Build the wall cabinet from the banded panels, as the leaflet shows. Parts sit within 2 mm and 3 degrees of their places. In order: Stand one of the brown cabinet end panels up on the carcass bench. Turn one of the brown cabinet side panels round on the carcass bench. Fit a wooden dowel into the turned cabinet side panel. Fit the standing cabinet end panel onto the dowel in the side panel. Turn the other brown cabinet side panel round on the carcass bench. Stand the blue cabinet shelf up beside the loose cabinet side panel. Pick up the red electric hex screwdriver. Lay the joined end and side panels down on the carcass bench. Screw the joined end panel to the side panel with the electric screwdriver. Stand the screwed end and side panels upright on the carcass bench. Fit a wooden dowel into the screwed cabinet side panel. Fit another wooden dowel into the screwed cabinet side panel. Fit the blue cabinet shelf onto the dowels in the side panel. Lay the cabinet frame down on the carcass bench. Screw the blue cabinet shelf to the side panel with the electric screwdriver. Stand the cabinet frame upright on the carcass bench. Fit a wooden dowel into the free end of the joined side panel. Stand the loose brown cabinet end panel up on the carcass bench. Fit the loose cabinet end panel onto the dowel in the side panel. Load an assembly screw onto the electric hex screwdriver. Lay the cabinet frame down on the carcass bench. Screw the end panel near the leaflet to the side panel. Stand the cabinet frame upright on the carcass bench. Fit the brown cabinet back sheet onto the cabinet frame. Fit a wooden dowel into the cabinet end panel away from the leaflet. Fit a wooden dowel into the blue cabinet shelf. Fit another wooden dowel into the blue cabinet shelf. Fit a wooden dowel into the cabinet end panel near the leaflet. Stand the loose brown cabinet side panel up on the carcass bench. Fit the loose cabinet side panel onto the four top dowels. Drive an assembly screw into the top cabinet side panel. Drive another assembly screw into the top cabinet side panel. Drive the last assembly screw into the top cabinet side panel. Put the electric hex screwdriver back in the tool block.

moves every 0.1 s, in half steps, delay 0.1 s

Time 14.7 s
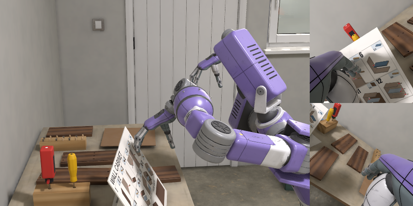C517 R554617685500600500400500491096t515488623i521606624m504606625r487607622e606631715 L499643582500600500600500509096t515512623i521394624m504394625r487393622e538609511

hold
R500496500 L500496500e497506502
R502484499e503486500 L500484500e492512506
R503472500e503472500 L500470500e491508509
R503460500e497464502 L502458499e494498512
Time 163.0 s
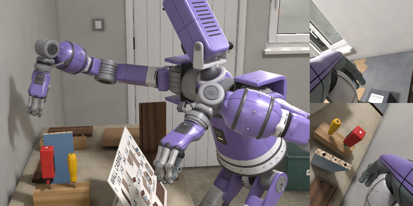C517 R394621624480589540492539408062t515509625i521585626m504585625r487586622e450598673 L507619479483597481562526574034t515478624i521429625m504429625r487429621e602600495

R532512401471490483500e489512464
R532512401472488484500e491514463
R531514400472488484500e492516461
R531514402471490483500
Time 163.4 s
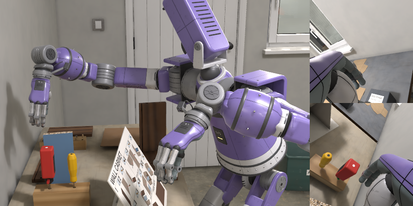C517 R401624601489598519504519402062t515509625i521585626m504585625r487586622e448601665 L507619479483597481562526574034t515478624i521429625m504429625r487429621e602600495

R529522412475490485500
R524532425478490488500
R514538455488494492500
R507540483494498497500
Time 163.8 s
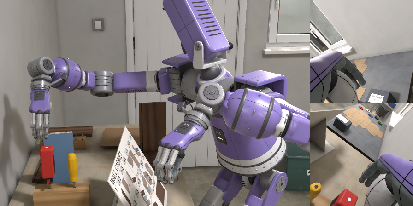C517 R407630582499600501513501401062t515509625i521585626m504585625r487586622e447607656 L507619479483597481562526574034t515478624i521429625m504429625r487429621e602600495

R501526499
hold
R500500500
hold
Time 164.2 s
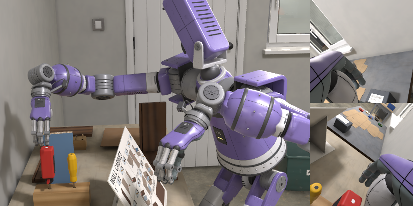C517 R407634581500600500513500401062t515509625i521585626m504585625r487586622e447610656 L507619479483597481562526574034t515478624i521429625m504429625r487429621e602600495

hold
hold
R500516500500502500500t500504500i500496500m500495500r500495500
R501534499500504500500
R501546499500504500500i500496500
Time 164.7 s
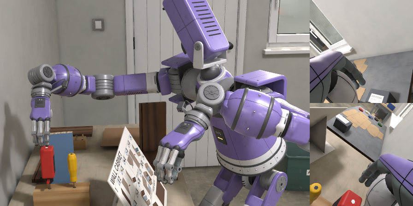C517 R408635581500600500512500401060t515509625i521584626m504584625r487585622e447611657 L507619479483597481562526574034t515478624i521429625m504429625r487429621e602600495

R500550500t500504500
R499550501500502500500t501515498i500492499m500495499e504516510
R499550501t500502500i500498500m500499500
R500552500t500496500i500502500m500501500
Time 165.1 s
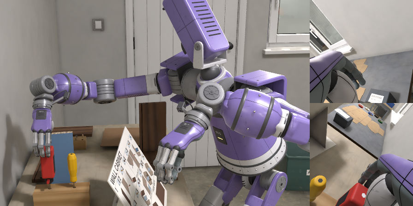C517 R408646581500600500510500401047t515517624i521579625m504579625r487581622e448615659 L507619479483597481562526574034t515478624i521429625m504429625r487429621e602600495

R501548499i500504500
R500542500
R500532500t500499500
R500516500
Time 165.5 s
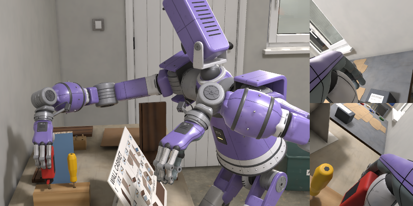C517 R408657581500600500510500400052t515513624i521580625m504580625r487581622e449620659 L507619479483597481562526574034t515478624i521429625m504429625r487429621e602600495

hold
hold
R500500500
R500504500
R500508500
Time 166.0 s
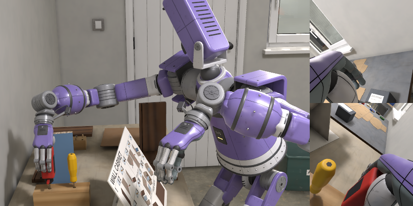C517 R408659581500600500510500400052t515513624i521580625m504580625r487581622e449621660 L507619479483597481562526574034t515478624i521429625m504429625r487429621e602600495

R500508500
R500508500
R500508500
R500508500
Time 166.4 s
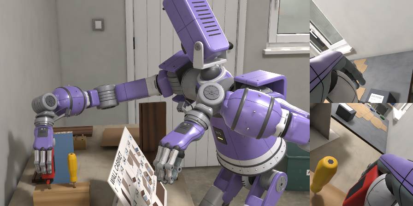C517 R408661581500600500510500400052t515513624i521580625m504580625r487581622e450621660 L507619479483597481562526574034t515478624i521429625m504429625r487429621e602600495

R500510500
R500500500
hold
hold
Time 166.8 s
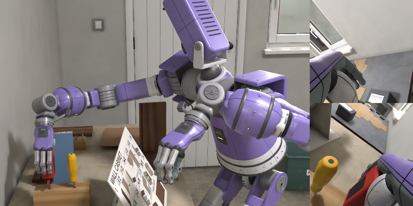C517 R408661581500600500510500400052t515513624i521580625m504580625r487581622e450622659 L507619479483597481562526574034t515478624i521429625m504429625r487429621e602600495

hold
hold
hold
hold
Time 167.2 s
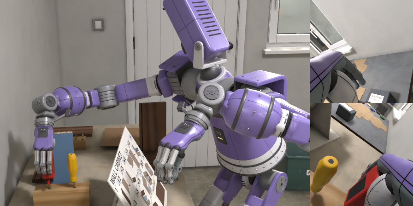C517 R408661581500600500510500400052t515513624i521580625m504580625r487581622e450622659 L507619479483597481562526574034t515478624i521429625m504429625r487429621e602600495

hold
Ri500497500m500497500r500497500
Ri500495500m500495500r500495500
Ri500495500m500495500r500495500
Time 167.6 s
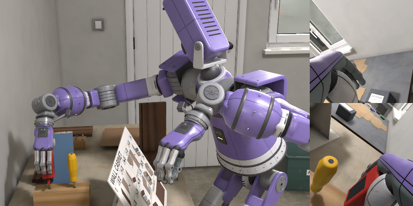C517 R408661581500600500510500400051t515513624i521579625m504579625r487580622e450622659 L507619479483597481562526574034t515478624i521429625m504429625r487429621e602600495

Ri500495500m500495500r500495500
Ri500495500m499500500r500495500
Ri500495500m500501500r500495500
Rt501511499i500495499m500496499r500496500
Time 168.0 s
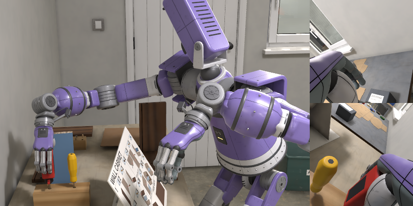C517 R408661581500600500510500401047t515513624i521574625m504576626r487573622e450622659 L507619479483597481562526574034t515478624i521429625m504429625r487429621e602600495

Rt502533492i500484496m501490497
Rt505548481i499473491m500484495r501492498
Rt505546479i499470489m500483494r501489497
Rt505548477i499466487m500479493
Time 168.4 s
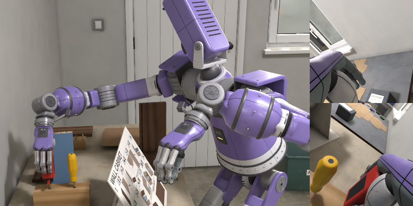C517 R408661581500600499510499400036t516522624i521572625m504574625r487570622e450622660 L507619479483597481562526574034t515478624i521429625m504429625r487429621e602600495

hold
Rm501481494
hold
hold
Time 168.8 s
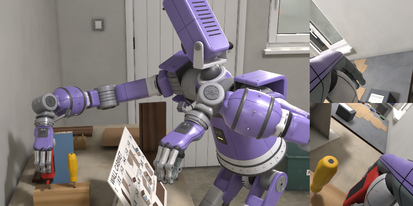C517 R408661581500600500510500400035t518522624i517572625m502572625r487568621e450622660 L507619479483597481562526574034t515478624i521429625m504429625r487429621e602600495

R500482500
R500462500t501548476r501492498
R500448500
R500444500
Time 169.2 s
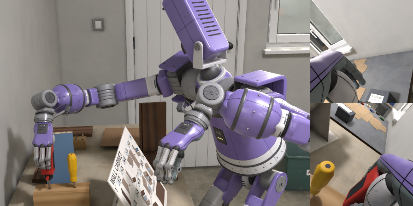C517 R408656581500600500510500400035t518522624i517572625m502572625r486567621e449620659 L507619479483597481562526574034t515478624i521429625m504429625r487429621e602600495

R500444500
R501444499t500548476i503466487m502482494r502492498
R500434497
R500428500501500501500t499548476
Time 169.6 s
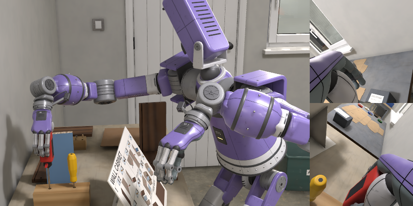C517 R408644581500600500510500400035t518522624i518571625m503572625r486567622e448616658 L507619479483597481562526574034t515478624i521429625m504429625r487429621e602600495

R502432509501504513500
R505444517500508524500
R506456524498510531500e507484553
R507462526498510534500e511484560
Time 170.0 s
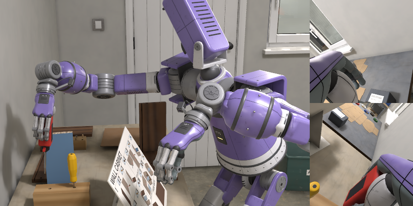C517 R408630583487599500506501400035t517521624i518571625m503572625r487567622e448610661 L507619479483597481562526574034t515478624i521429625m504429625r487429621e602600495

R507468526498510534500t499549477r502491497
R506468524498510534500
R506470524498510534500
R506470524498510534500
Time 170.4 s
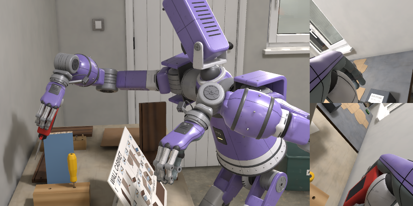C517 R408623589462592501498500400035t516521624i518571625m503572625r487568622e450608673 L507619479483597481562526574034t515478624i521429625m504429625r487429621e602600495

R506470524497510532500
R506470524498510534500t499549476
R506472524498510534500
R506472524498512534500
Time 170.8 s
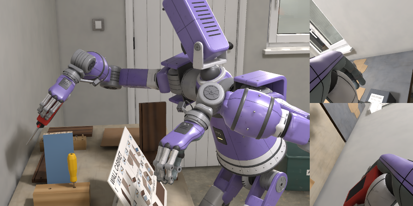C517 R408616594439579504490497401035t515521624i518571625m503572625r487568622e454607682 L507619479483597481562526574034t515478624i521429625m504429625r487429621e602600495

R504472523500512533500
R504472523500510533500
R503472524498510534500
R504472526500510535500
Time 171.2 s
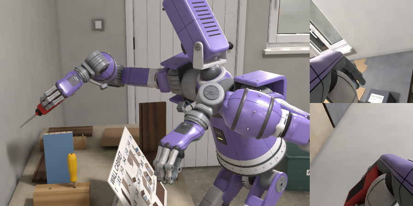C517 R408610600421561509483492402036t515521624i518571625m503572625r487568622e457606688 L507619479483597481562526574034t515478624i521429625m504429625r487429621e602600495

R504474523498510534500
R503476521498510531500
R502480517499508525500
R502484511500506518500
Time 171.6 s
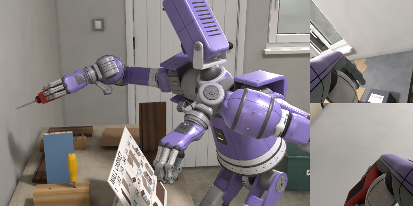C517 R409604605410540514478486403036t515521624i518571625m503572625r487568622e460606693 L507619479483597481562526574034t515478624i521429625m504429625r487429621e602600495

R501490507501504510500t499549476i502468487
hold
hold
R500500500i505467486r502491497
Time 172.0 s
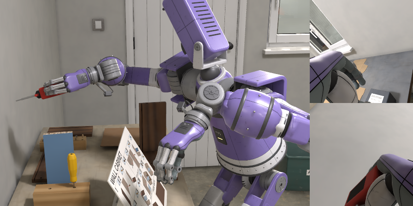C517 R409602606407534516477484404036t513520624i515570625m503572625r486568622e461606694 L507619479483597481562526574034t515478624i521429625m504429625r487429621e602600495

hold
B498499495
Ri500470488 B495497487
B492495477
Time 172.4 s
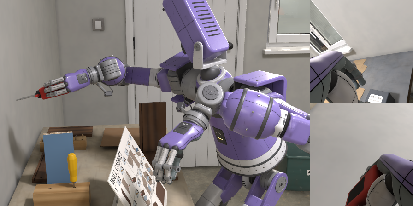C517 R409602608408534518476485404036t511520624i521569625m504572626r487569622e461606694 L505619480483597481563525573034t515478624i521429625m504429625r487429621e602600495

B489493468
Rt505549477i498471488r501492498 B486492459
B483490451
B480489444
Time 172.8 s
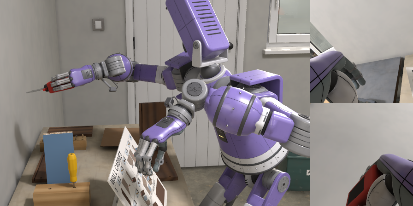C517 R411602631410534527466485407036t510521623i519570625m504573626r486568621e471606709 L493619493481597483570525566034t515478624i521429625m504429625r487429621e592600497

Rt507549477i501469487r502492498 B477488437
B476487432
Rt507549477i497471488m500480492 B475486428
Rt508550476i489479492m499479491 B473486425
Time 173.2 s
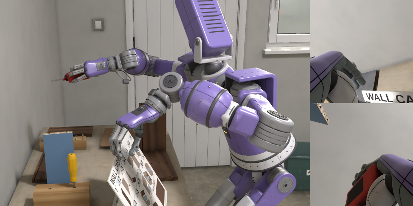C517 R422602672417534544448484416035t509520623i532566625m506573626r487563620e495606735 L476619521478597487582526551034t515478624i521429625m504429625r487429621e574600504

Rt509550477i492476491 B472485421
Rt510549477i497471488m500479492r502497500 B472485420
B471485420
Rt510549477r502499500 B472486423
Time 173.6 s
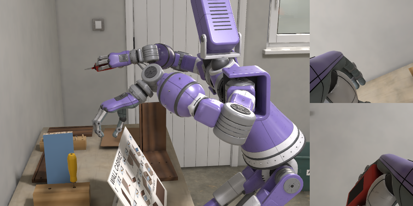C517 R446602718430534563430484431036t510521623i523569625m504573626r486562620e531606761 L461619558476597493592525530034t515478624i521429625m504429625r487429621e553600518

Ri497470488r502504501 B474486426
Ri498469487r502505502 B474486427
B476487432
Ri504466486r502507502 B478488437
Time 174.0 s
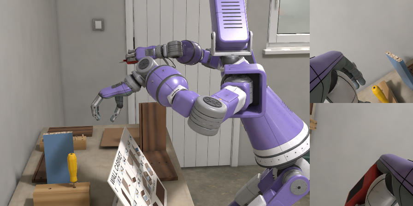C517 R478602754446534577416484448036t514521624i516571625m503573625r486561620e572606777 L457619595475597498596525508034t515478624i521429625m504429625r487429621e536600535

B481489445
B483490452
Ri499468487r501503501 B486492459
Rr501501500 B488494467
